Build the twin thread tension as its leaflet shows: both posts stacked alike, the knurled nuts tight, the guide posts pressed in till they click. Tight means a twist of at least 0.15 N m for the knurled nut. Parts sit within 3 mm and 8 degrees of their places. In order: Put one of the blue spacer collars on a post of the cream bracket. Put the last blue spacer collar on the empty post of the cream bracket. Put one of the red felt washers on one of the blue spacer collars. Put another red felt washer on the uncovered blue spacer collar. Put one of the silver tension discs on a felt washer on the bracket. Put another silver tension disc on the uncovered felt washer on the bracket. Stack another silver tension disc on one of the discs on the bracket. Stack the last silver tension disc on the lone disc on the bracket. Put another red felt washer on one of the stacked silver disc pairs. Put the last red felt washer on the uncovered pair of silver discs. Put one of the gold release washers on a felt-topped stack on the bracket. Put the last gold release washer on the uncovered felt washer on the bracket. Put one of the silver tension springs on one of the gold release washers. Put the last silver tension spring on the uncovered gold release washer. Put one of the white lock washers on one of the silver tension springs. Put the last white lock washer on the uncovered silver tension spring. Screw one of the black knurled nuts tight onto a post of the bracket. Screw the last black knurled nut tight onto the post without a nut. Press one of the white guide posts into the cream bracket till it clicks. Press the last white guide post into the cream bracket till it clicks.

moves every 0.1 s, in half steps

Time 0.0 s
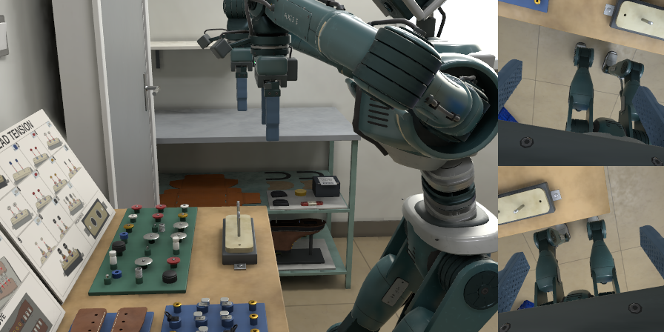C518 R494563567500600500497500600110e517525636 L508558485501600499497501600110e544523422

hold
B501502503
B502506509
B504513519
B505520528
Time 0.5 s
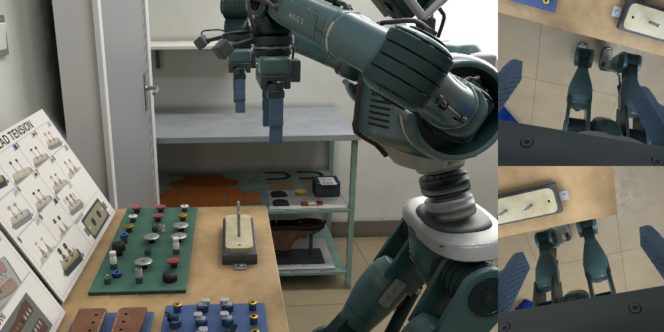C518 R492563560500600500494500600110e514525631 L509558479501600499493501600110e546523418

B507526537
B508530544
B509533549
B509536552
B510537554
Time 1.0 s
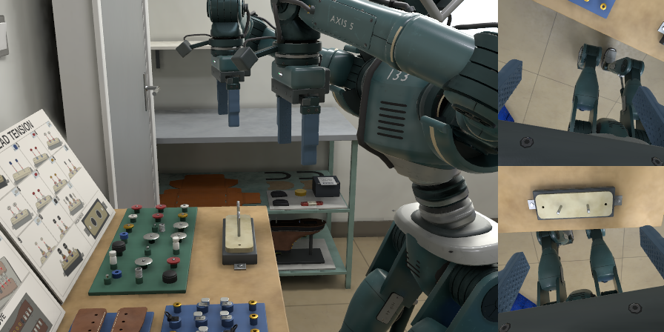C518 R487563525500600500477500597110e498525601 L517558448501600500477501597110e563523396

B510537553
B509535550
B508532547
B507528542
B506523535
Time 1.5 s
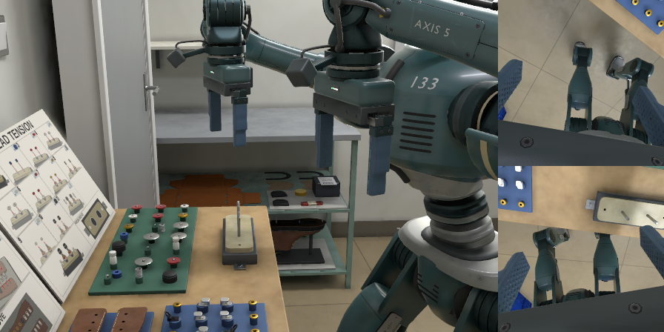C518 R489563489500600500461500592110e485525565 L531558419501600500460500592110e586523375

B505517526
B504511516
hold
hold
hold
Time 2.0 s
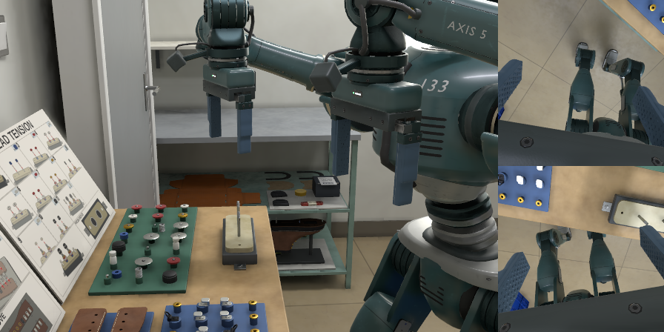C518 R489563481500600500457500590110e483525554 L535558413501600500457500590110e594523369

hold
hold
hold
hold
hold
R486512508500504500460
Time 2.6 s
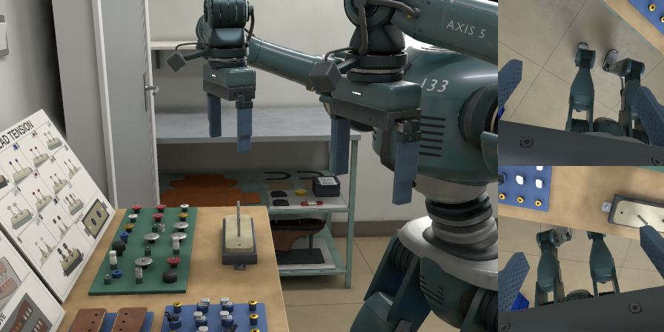C518 R489563482500600500457500590110e483525554 L535558413501600500457501590110e594523369

R471526520500508500460
R451544535500512500460
R438556546500514500460
R427566554500514500460
R421570557500514500460
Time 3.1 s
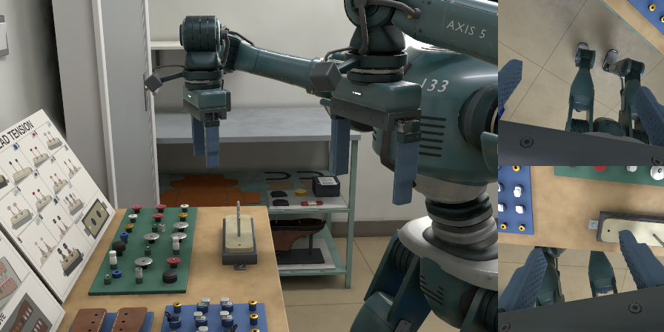C518 R477575491500600500467500594068e483533564 L535558413501600500457500590110e594523369

R418572558500514500462
R418572558499514502500e510532544
R418572558499514502500e511524538
R416572559499516502500e509528530
R418572558500516500500
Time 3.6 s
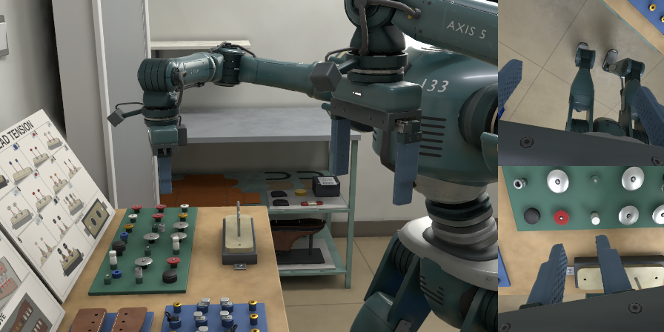C518 R455594507500600500479500598030e485542575 L535558413501600500457500590110e594523369

R419572556500514500500
R418574558502514501500
R422572555501514503500
R433564548499514502500
R446554537499514502500
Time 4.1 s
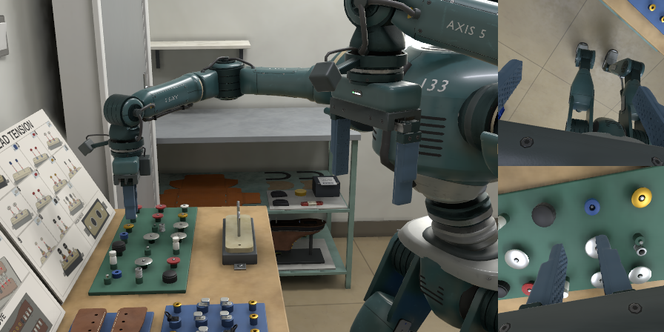C518 R436612522501600500492500600030e486550577 L535558413501600500457501590110e594523369

R468540521500510500500
R486528508502506501500
R496512500
R498504499
hold
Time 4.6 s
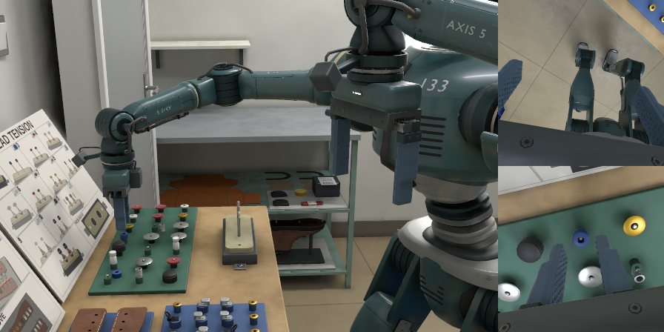C518 R431619525500600501497499600030e485552575 L535558413501600500457501590110e594523369

hold
R500516500
R500532500497500501500
R500536500
R500524500
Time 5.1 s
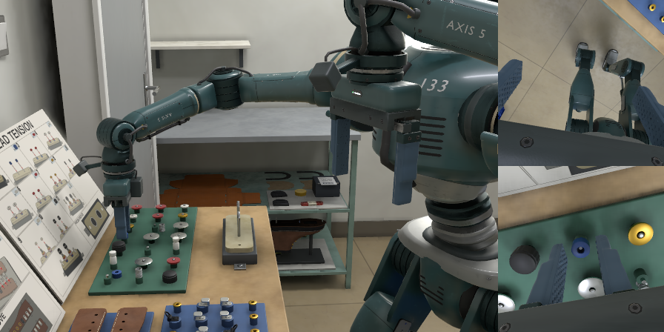C518 R431624525500600499497501600030e485554575 L535558413501600500457501590110e594523369

R501512498
hold
R500500500
R500500500500500500482
hold
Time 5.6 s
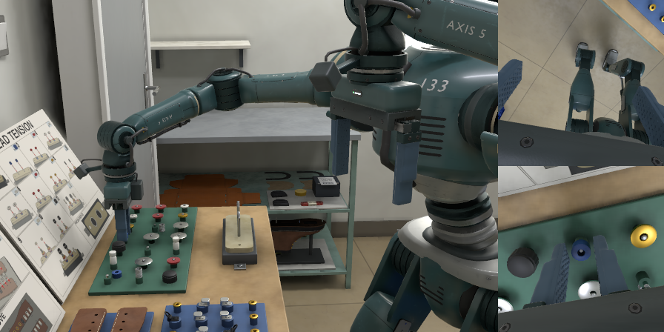C518 R431625525500600499497501600021e485555575 L535558413501600500457501590110e594523369

R500500500
hold
hold
R500500500500500500494
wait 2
R500478500
R507458499
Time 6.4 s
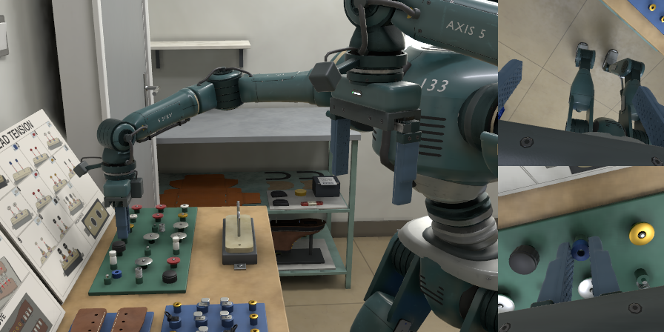C518 R431623525500600499497501600017e485554575 L535558413501600500457501590110e594523369

R540446497
R581452494e522474548
R612458491e527474556
R629466488501500498500
R636472488
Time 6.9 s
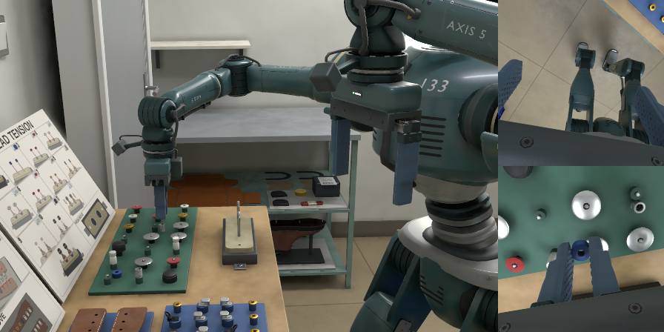C518 R456611522499600500497500600017e491549586 L535558413501600500457501590110e594523369

R636472488
R636470488
R636472488
R615482490
R589490491
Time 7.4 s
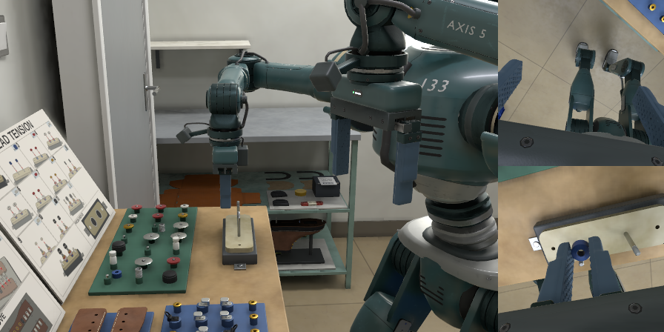C518 R488605519499600500497500600017e496547593 L535558413501600500457501590110e594523369

R553502495
R524510497
R507510499
hold
hold
hold
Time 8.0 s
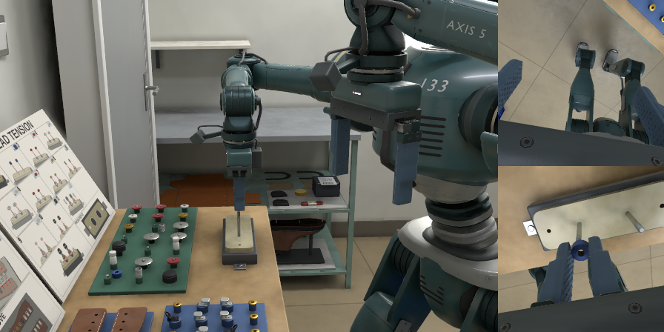C518 R493606518500600500497500600017e496548593 L535558413501600500457501590110e594523369

R498504499
R497506496
R497506496
R499506497
R500510500
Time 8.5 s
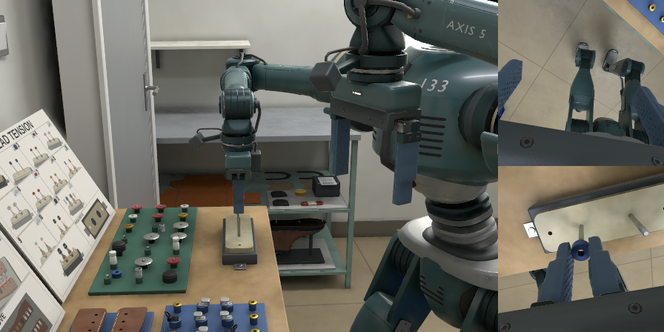C518 R493608517500600500497500600017e495548592 L535558413501600500457501590110e594523369

R500516500
R500530500e498504499
R500542500e497506496
R500548500
R500546500
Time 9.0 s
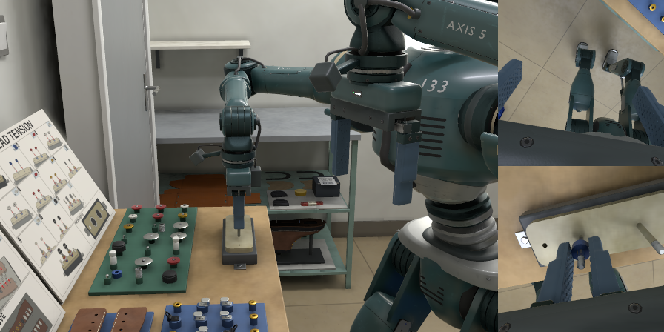C518 R493618518500600500497500600017e495550592 L535558413501600500457501590110e594523369

R500536500
R500522500500500500514
R500510500500500500509
R500504500
hold
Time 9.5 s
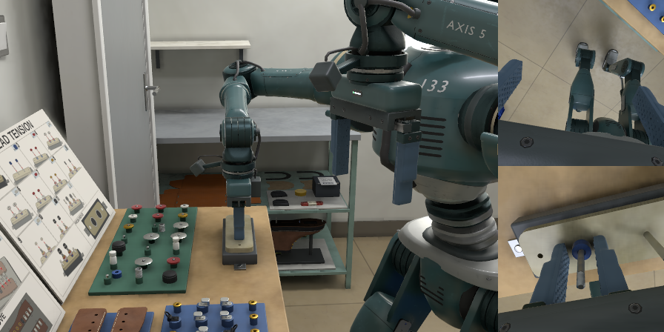C518 R493622518500600500497500600026e494552591 L535558413501600500457501590110e594523369

hold
hold
R487482500
R470466497500502500504
R440462488500518500500
R412468477500536500500
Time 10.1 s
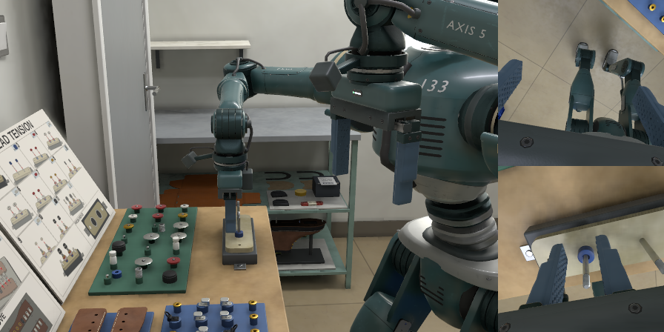C518 R486617517500600500502500600030e494551591 L535558413501600500457501590110e594523369

R394484456500556500500
R391502441500572500500e456496426
R389512428500580500500
R388514425500582500500
R390516426500580500500
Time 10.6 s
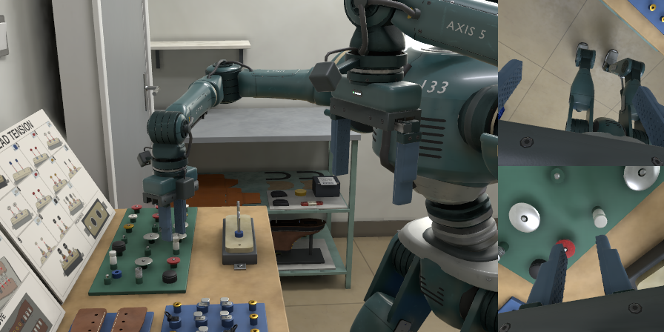C518 R458616502501600500560499580030e483551571 L535558413501600500457501590110e594524369

R391516429499582502500
R405516437499582502500
R427518451499576502500
R454520468499556502500
R478522486501532503500
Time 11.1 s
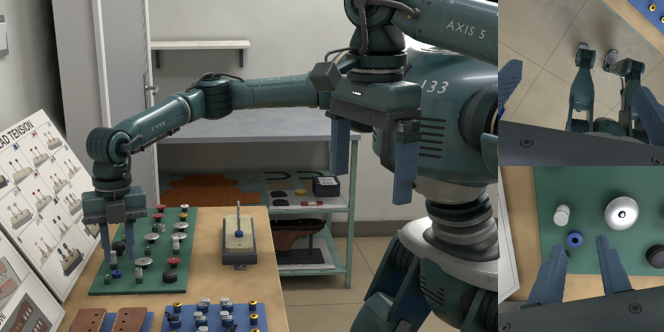C518 R436620488501600500596499526030e479555548 L535558413501600500457501590110e594524369

R491514495501514503500
hold
hold
hold
R501516503
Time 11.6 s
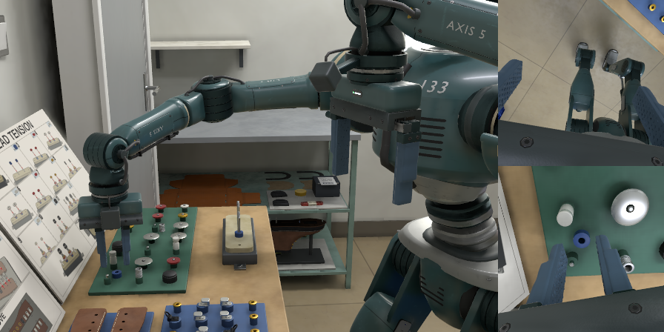C518 R435622487500600500598500520030e479555547 L535558413501600500457501590110e594524369

R502530501
R502534501
R500524500
hold
R500504500
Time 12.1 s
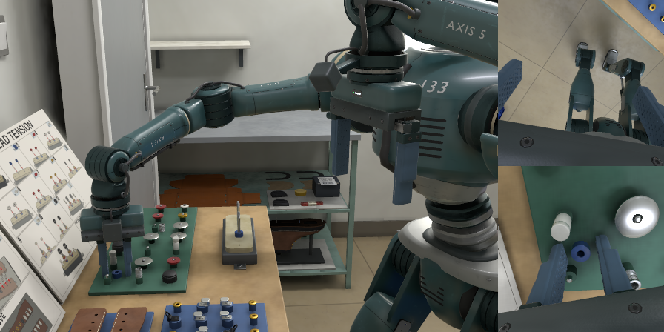C518 R435628488500600500598500520030e479558547 L535558413501600500457501590110e594524369

hold
R500500500500500500482
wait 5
R500500500500500500494
hold
hold
hold
hold
